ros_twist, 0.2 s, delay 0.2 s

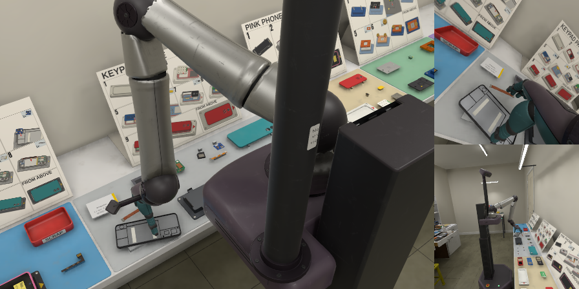R 380 204 50, 0 0 -100, 100 -7 0, 96, tips 15 -8 124, 21 102 125, 4 102 125, -13 102 122, -28 101 104. Base. Camera -321 424 904, 64 -40 -66, -55 -84 -2

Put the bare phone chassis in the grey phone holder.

twist: {linear: {x: -0.025, y: 0.027, z: -0.057}, angular: {x: 0.02, y: 0.00, z: -0.52}}
gripper: {position: 0.095}
thumb: {thumb_x: 0.000, thumb_y: 0.000, thumb_z: 0.000}
index: {index_x: 0.000, index_y: 0.000, index_z: 0.000}
middle: {middle_x: 0.000, middle_y: 0.000, middle_z: 0.000}
ring: {ring_x: 0.000, ring_y: 0.000, ring_z: 0.000}
little: {little_x: 0.000, little_y: 0.000, little_z: 0.000}
cmd_vel: {linear: {x: 0.000, y: 0.000}, angular: {z: 0.00}}
